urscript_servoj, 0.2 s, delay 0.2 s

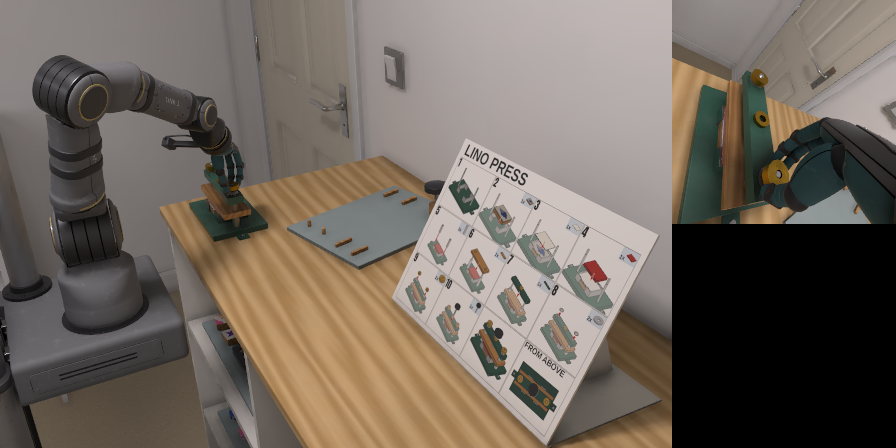R joints 95 21 127 133 -15 23 -8, 365 200 1056, 3 -1 -100, 67 74 2, 24, tips 12 20 105, 20 56 105, 5 57 106. Torso joints 593. Base. Camera -3 -1245 1652, 34 83 -43, 91 -41 -7
servoj([1.6615, 0.3604, 2.2181, 2.3293, -0.2598, 0.3982, -0.1387])
rq_move(178)
set_thumb([0.012, 0.020, 0.105])
set_index([0.020, 0.056, 0.105])
set_middle([0.005, 0.057, 0.106])
set_torso([0.593])
set_base([0.000, 0.000, 0.0000])

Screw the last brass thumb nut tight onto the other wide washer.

servoj([1.6295, 0.3378, 2.1933, 2.3131, -0.2413, 0.3915, -0.1455])
rq_move(155)
set_thumb([0.012, 0.016, 0.105])
set_index([0.020, 0.061, 0.105])
set_middle([0.005, 0.060, 0.106])
set_base([0.000, 0.000, 0.0001])
